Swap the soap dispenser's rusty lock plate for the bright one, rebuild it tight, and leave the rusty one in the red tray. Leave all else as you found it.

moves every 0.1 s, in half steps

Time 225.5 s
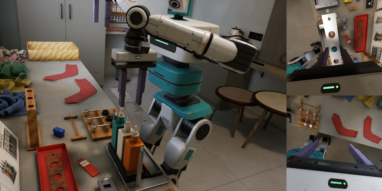C524 R449546568500600500447500585128e459510635 L496587425500600500409500459047e568536418

L500554500
L500552500
L500548500
L500544500
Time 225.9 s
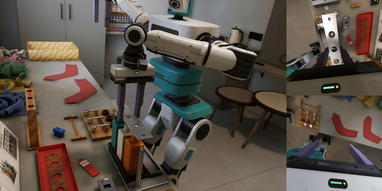C524 R449546568500600500447500585128e459510635 L496599425500600500409500459047e570541418

L500538500
L500520500
hold
L500498500
hold
L500500500
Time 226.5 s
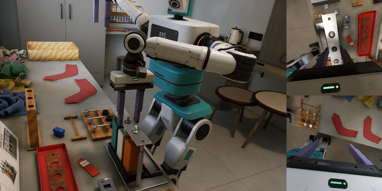C524 R449546568500600500447500585128e459510635 L496603425500600500409500459047e570543417

L500504500
L500508498
L500510498
L500510500
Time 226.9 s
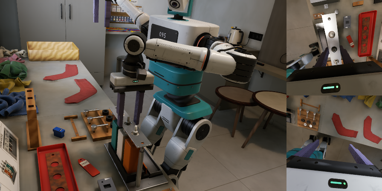C524 R449546568500600500447500585128e459510635 L496604425500600500409500459047e570544417

L500510500498498500500
L500512500
L500512502500500500500
L500510500
